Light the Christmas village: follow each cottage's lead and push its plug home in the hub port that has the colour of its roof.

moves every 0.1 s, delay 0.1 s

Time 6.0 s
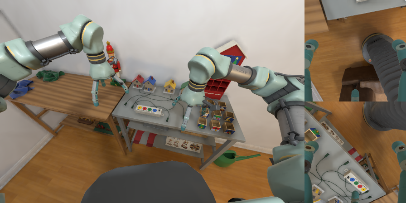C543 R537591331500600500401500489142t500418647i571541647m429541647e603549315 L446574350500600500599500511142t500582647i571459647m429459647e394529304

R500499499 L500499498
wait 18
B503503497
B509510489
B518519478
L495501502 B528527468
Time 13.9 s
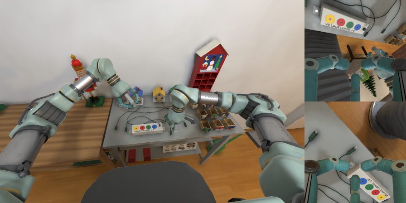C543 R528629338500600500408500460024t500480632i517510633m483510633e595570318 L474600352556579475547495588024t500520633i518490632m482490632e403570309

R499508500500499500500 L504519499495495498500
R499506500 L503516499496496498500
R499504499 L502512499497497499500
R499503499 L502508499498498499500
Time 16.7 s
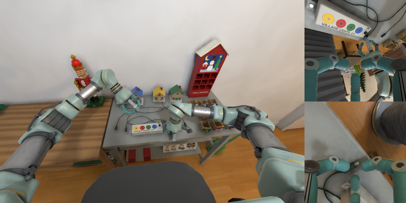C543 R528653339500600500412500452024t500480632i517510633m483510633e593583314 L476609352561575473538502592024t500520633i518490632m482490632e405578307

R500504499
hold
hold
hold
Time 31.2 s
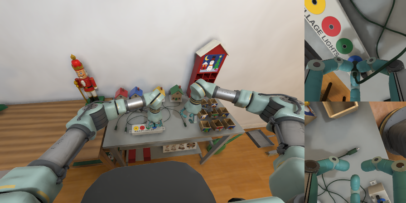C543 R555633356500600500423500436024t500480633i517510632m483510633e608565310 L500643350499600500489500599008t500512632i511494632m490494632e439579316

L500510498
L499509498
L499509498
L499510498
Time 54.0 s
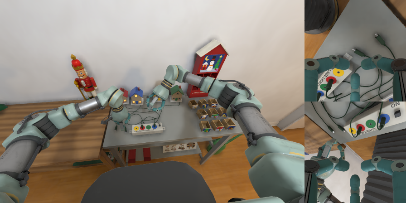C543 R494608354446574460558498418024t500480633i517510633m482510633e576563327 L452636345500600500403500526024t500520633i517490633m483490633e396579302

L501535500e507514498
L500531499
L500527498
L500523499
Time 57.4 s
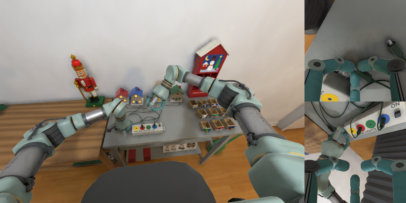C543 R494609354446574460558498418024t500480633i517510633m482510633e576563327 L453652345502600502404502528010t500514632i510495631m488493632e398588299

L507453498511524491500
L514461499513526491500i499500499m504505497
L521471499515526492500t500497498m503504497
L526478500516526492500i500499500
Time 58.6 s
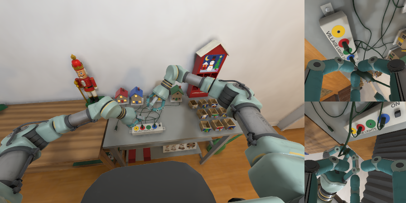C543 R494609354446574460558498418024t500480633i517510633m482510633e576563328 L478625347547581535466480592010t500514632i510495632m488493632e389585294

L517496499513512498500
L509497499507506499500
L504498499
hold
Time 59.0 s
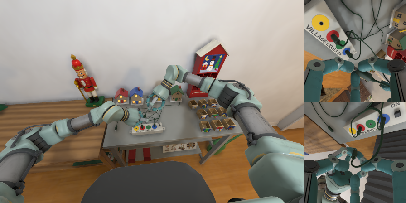C543 R494609354446574460558498418024t500480633i517510633m482510633e576563328 L484624347554575540479466592010t500514632i510495632m488493632e390588293

hold
hold
R498500497499503497500
R496502496498507493500
R494504494497511489500
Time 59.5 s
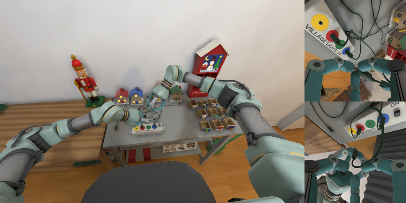C543 R494609354447575461556496417024t500480633i517510633m482510633e576563328 L485624347554574540479467592010t500514632i510495632m488493632e390588293

R493506493496514487500
R491507493495515486500
R491507493495516485500
R491507493495516485500
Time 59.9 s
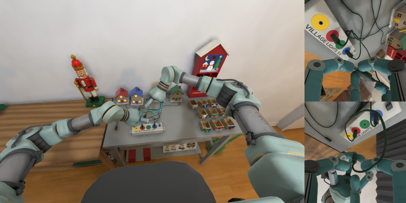C543 R491612352453581465539483410024t500480633i517510633m482510633e574562328 L484624347554575540479467592010t500514632i510495632m488493632e390588294

R491508493495515485500
R490511492496511489500
R490514491498507493500
R492515492
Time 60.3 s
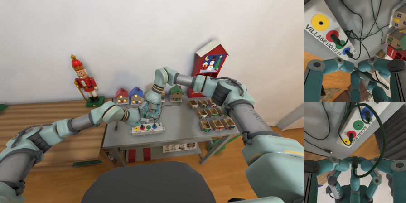C543 R488616350462586467520473406024t500480633i517510633m482510633e570561330 L484624347554575540479467592010t500514632i510495632m488493632e390588294

R495512494500500499500
R498506496
hold
hold
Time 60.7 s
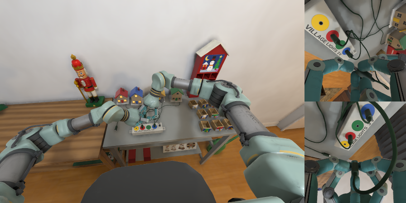C543 R486620348463587467518472406024t500480633i517510633m482510633e568563330 L484624347554575540479467592010t500514632i510495632m488493632e390588293

hold
Rt500504500i496498500m504498499
Rt500505500m505498499
Rt500505500i496498500m505498500
Rt500504500i496497500m504498500
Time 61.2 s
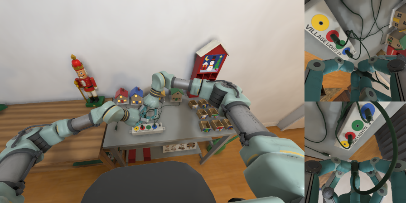C543 R486620348463587467519473406016t500484633i514508633m486508632e568563330 L484624347554575540479467592010t500514632i510495632m488493632e390588294

Rt500504500i496498500m504498500
Rt500501499i498499498m502498498
Rt500506495i491495492m509494492
Rt500511490i484491485m516491485
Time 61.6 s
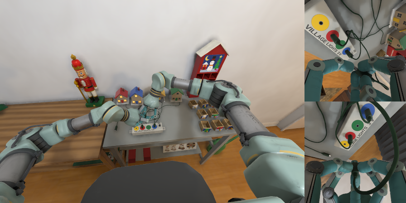C543 R486620348463587467518473406010t500486633i512507632m489506632e568563330 L484624347554574540479467592010t500514632i510494632m488493632e390588294

Rt500514490i482489484m518490484 Li498501498m504503497
Lt500498499i499500499m503502498
hold
Rt500513490m518490484 Lm503503498
Lt500497498
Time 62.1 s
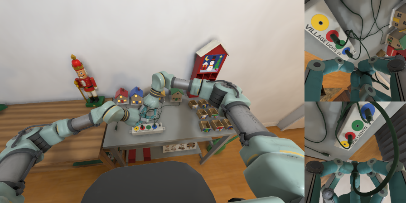C543 R486620348463587467519472406008t500487631i510506631m490506631e567563330 L485624347554574540479467592010t500514632i509494631m488493633e390588294

Li499501500
Lt500498499
Li501500500
Li500500499
R501498500 Lt500497498i499500499
Li498501499m504504497
Li497502499
Lt500496497m505504496
hold
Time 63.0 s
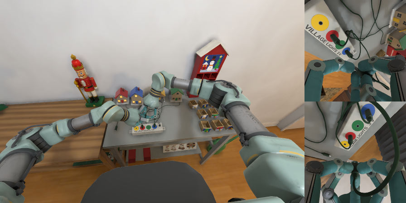C543 R486620348463587467519472406008t500487631i510506631m490506631e567563330 L485624347554575540479467592010t500515632i509495631m487494632e390588294

hold
L500499499500501500500t500498498i499501499m503502498
R501498499500501500500 L500499499501501500500t500500501i500500499m500500501
L500499499501501500500t500501500i501499500m499499500
L499498498t500503500i503498500m497498500
L497495496500500500500t500504499i504497500m497498499
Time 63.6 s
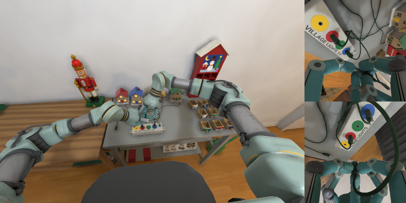C543 R486620348463587468518472406008t500487631i510506631m490506631e568563330 L484624347554574539480466592012t500516633i509495631m486493633e390588293

R500499498 L492490493499499500500t500505500i507496501m496498500
R500499498 L483484489498498500500t500502500m498498500
L474481486496496501500
L462485488491492503500i502499501
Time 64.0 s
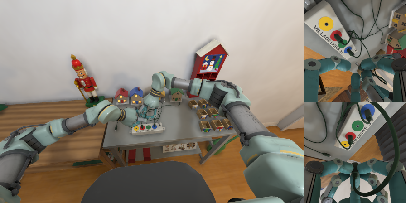C543 R486620348462587468518472406008t500487631i510506631m490506631e568563330 L480621345553575539478468592022t500520633i515491632m483491633e387586292

L455493492486486505500
L454503498482481507500i501499501
R500500499501500499500 L458510503481477509500e495482503
R496503498504500496500 L461515506481475510500e502484509
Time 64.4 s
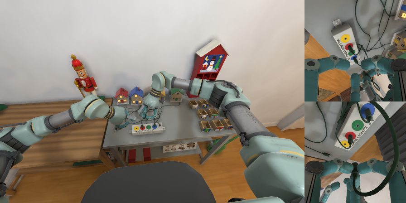C543 R486620348463587468518472406008t500487631i510506631m490506631e568563330 L464620343541585534463482591023t500520632i517490632m483490633e380580288

R490507497508500492500 L463517508481474511500
R480514495513500485500 L463518508481473512500
R472519494517500480500 L463517509481473512500
R468523493519501478500 L463517508481474512500
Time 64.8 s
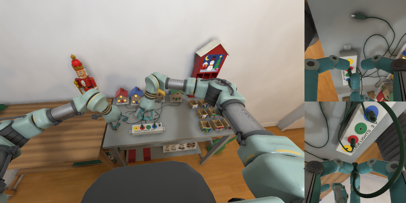C543 R481624348474594478515481403008t500487631i510506631m490506631e562561331 L449627345519596521435496576023t500520632i517490633m483490633e380574291

R470525493519501479500 L464517508482475511500
R478526495514501484500 L471513506485480509500
R488524497509501490500 L480509505489485507500
R497520499 L490504502494492504500
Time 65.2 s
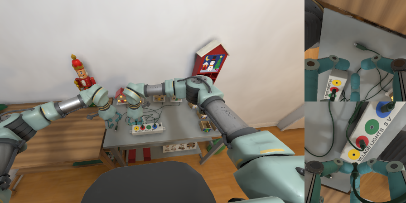C543 R472634347498600498511498401008t500487631i510506631m490506631e542558332 L436633348503600503416501554023t500520632i517490633m483490633e385571296

R501514499502500499500 L498501501498496502500
R501507499 L501499499500499501500
Ri483488485
R500500498
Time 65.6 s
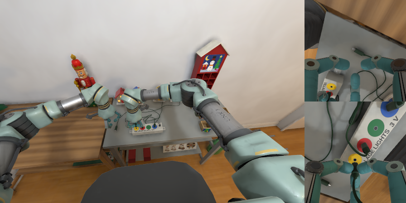C543 R471639347500600500511500401008t500487631i510506631m490506631e537561331 L434634348501600500413501550023t500520632i517490633m483490633e386571297

hold
hold
R502498499
hold
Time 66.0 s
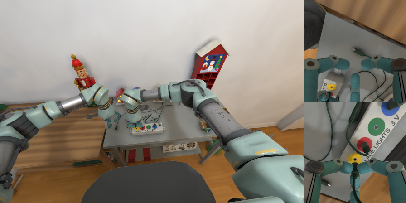C543 R471639347500600500511500401008t500487631i510506631m490506631e537561331 L434634349501600500413501550023t500520632i517490633m483490633e386571297

hold
L502498500
hold
hold
hold
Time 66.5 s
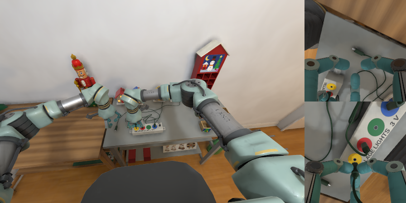C543 R471639347500600500511500401008t500487631i510506631m490506631e538561331 L435634349501600500413501550023t500520632i517490633m483490633e386571298

R501499499
R501501499
R501503499499500499500
R501504499
R501504500499500499500
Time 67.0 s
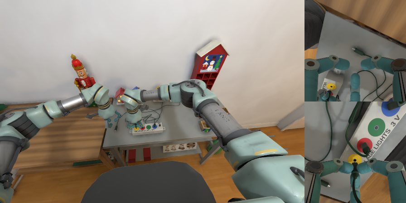C543 R471640347501600500511500401008t500487631i510506631m490506631e537561331 L435634349501600500413501550023t500520632i517490633m483490633e386571298

R501505500
R501505499
R501505498
R502505499
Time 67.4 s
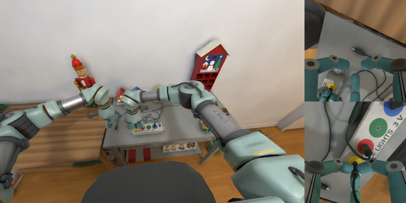C543 R471642347502600499511499401008t500487631i510506631m490506631e536563330 L435634349501600500413501550023t500520632i517490633m483490633e386571298

R502506499
R501507499
R501508499 L501499499
R501509499
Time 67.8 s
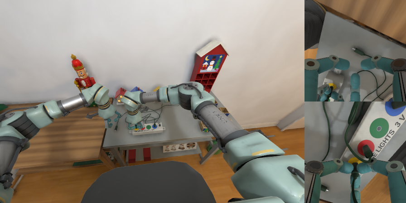C543 R471644347502600499511499401008t500487631i511506631m490506631e536564330 L435634349501600500413500550023t500520632i517490633m483490633e386571298

R501509499
R501509499
hold
Ri481490484
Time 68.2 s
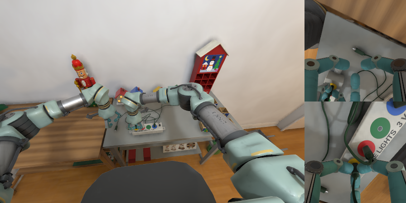C543 R471645348501600500511499401008t500487630i511506631m490506630e535565331 L434634349500600500413500550023t500520632i517490633m483490633e386571298

hold
hold
R501504499t500507496i490494493m510494493 L501508500
R501501499t500500501i499499500m501499500 L501518500
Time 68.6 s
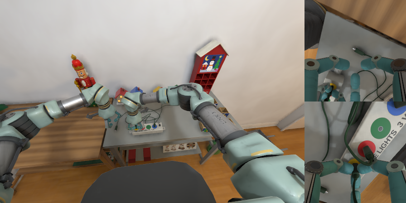C543 R471645348501600500511499401009t500488630i511506630m490507630e535565331 L434634349501600500413500550023t500520632i517490633m483490633e386571298

R501500499t500498500i501500500m499500500 L501534500
Rt500497500i502501500m498501500 L501543499500501501500
Rt500496500i503501500m497502500 L502544498
R502498498t500492501i507504501m492504501 L502536498
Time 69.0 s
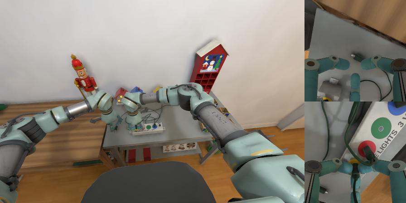C543 R471645347502600499511499401013t500485630i513507631m488507630e535565330 L435647349500600499414500551023t500520632i517490633m483490633e388577297

R502496498t500484503i517510502m485508502 L501524499
R502493499t500483508i521512512m479512512 L501514499
R501489499t500479515i519511515m481511515 L501505499
R501486499m487507512
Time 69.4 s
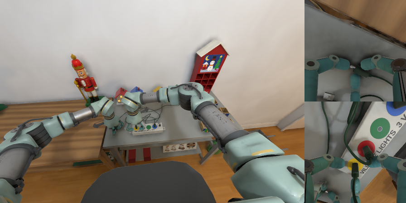C543 R472644347502600499511499401051t500468637i531517639m471517638e536564330 L435656349500600500414500551023t500520632i517490633m483490633e390583296

R501485499i504503505
R501486499
R501488499
R501490499
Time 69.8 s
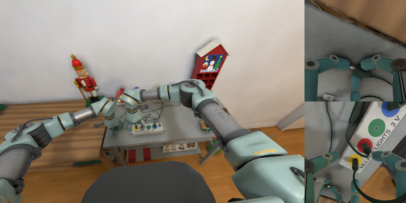C543 R471640347502600499511499401071t500457647i538522647m462522647e536561331 L435656349500600500414500551023t500520632i517490633m483490633e391583296

hold
hold
hold
Lt500496500i496502500m504502500
Lt500495500i496503500
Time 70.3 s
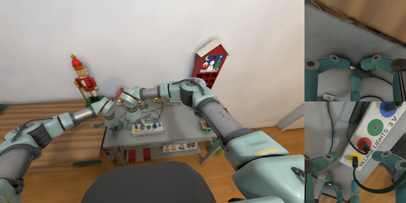C543 R471638347502600499511499401071t500456647i538522647m462522647e536560331 L435656349500600500414500551023t500520632i517490633m483490633e390583296

Lt500495500i496503500m504502500
Lt500496500i496503500m504503500
Lt500501500i499500500m504503500
L501500499t500500499i498501498m502501498
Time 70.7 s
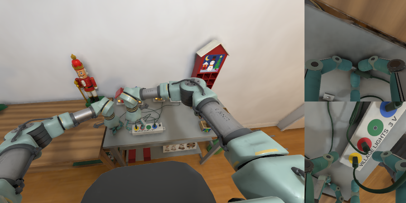C543 R471638347502600499511499401071t500456647i538522647m462522647e536560331 L435656349500600500414500551014t500515633i513493633m487492633e390583296

Lt500497497i495503496m504502496
hold
L501500499i496502498m503502498
Lt500497499
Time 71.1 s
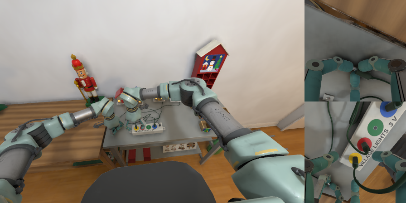C543 R471638347502600499511499401071t500456647i538522647m462522647e536560331 L435657349500600500414500551011t500515631i511493631m488493631e391584296

L501500499i497502499
Li497503498m503503498
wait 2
R501491499t500506493i493496490m507496490 L501496499
R501482499t500510489i490494486m510494486 L501491499501501499500
R501466499t500511488i491494488m509495488 L501477499503504497500
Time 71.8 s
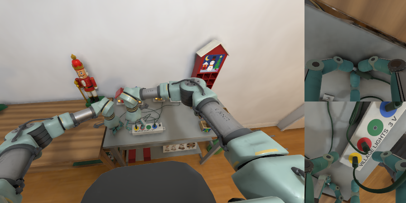C543 R471637347502600499511499401067t500458645i536521645m464521645e536559331 L435657349500600500414500551011t500515632i511494632m488493632e391584296

R502456499t500510492i491495494m509495494 L501463498505508495500
R504451499499499502500i491495498m509495498 L502451498507513493500
R509453500498497505500i495497499m505497499 L506447497509516492500
R516461503495492512500t500503500i495497500m505497500 L516450497511519490500
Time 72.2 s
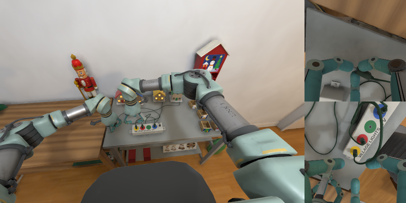C543 R472624347501600499511499401039t500472633i524514633m477513633e539550331 L435646349505600505419502558011t500515632i511494631m488493632e385578294

R524470506493488518500t500505500i496498500m504498500 L528455497513521490500t500496498m503504498
R529476509491485522500t500507500 L537460498515522490500
R531479509491484524500t500508496i492495495m508495495 L543463498517522490500
R531480509491484524500t500502500i499499500m501499500 L544466497517522490500
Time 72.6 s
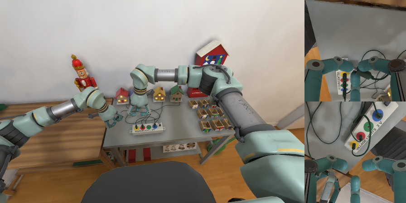C543 R478611349482598490525495403027t500477633i518511633m482511633e556548332 L444629349521596517437500577011t500515632i511494631m488493632e380574291

R530481508491484524500t500503498i493496496m507496496 L545469496517522490500
R529480508491484524500t500509495i486492491m513493491 L548476496517520491500
R527481508491485523500t500499501i503502502m497502502 L552484496517518492500
R522485507493488519500 L555492496517517493500
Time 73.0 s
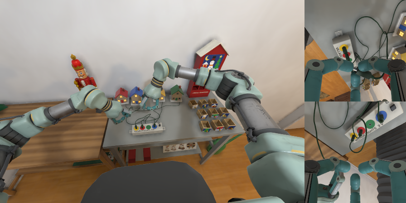C543 R488604352458587473546495411010t500484630i510506628m490506628e573554330 L461617348538587530459487590011t500514632i511494631m488494632e381575291

R516490505495491513500 L554495497517515494500t500496497i498502499
R509494502497495507500 L545498497514512495500
L532498497510508497500
L516498497506504498500
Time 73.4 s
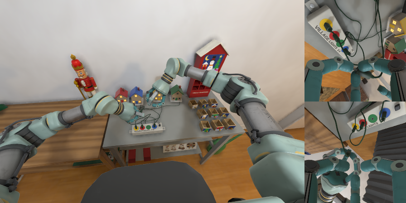C543 R494600354446575461557498418023t500480632i517510633m483510632e577557328 L480615347551577538476471593011t500514632i511494632m488494632e388581295

L506498498
hold
hold
hold
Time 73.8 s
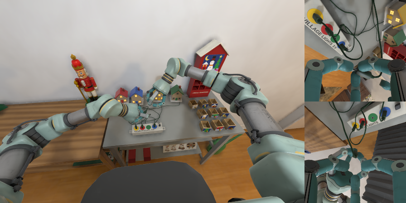C543 R494599354446574461557498418024t500480632i517510633m483510633e577557328 L485615347554574540479466592011t500514632i511494632m488494632e390583296

hold
R500499498 L499499499
hold
hold
R500499498
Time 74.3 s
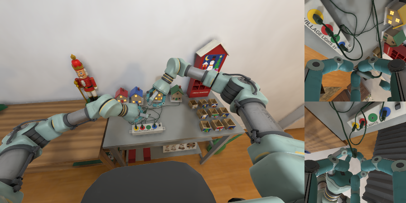C543 R494600354446574461557498418024t500480632i517510633m483510633e577557328 L484615347554574540479467592011t500514632i511494632m488494632e390583296

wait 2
R496505496498500501500
R492511494496500502500 Li499502500m504504497
R488518491493501502500
R486520491492504501500
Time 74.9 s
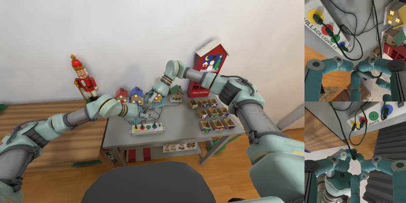C543 R492602353445572458557496418024t500480632i517510633m483510633e576559328 L484615347554574540479467592011t500514632i511494632m488494632e389583296

R488517491490508498500 L500499499
R491511493489511494500 Lt500497498i499500500m502503498
R494506494488513492500 L500499498
R495505494488514491500
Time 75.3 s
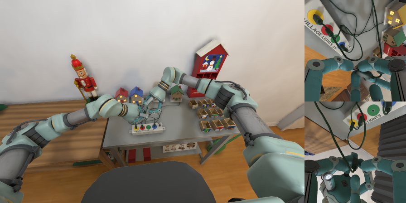C543 R488608350443569455548483414024t500480632i517510633m483510633e573564328 L484615347554574540479467592012t500514632i512494633m488493632e390583295

R496504494489514491500
R496504495490513491500
R496504496492510493500
R497503496495506496500
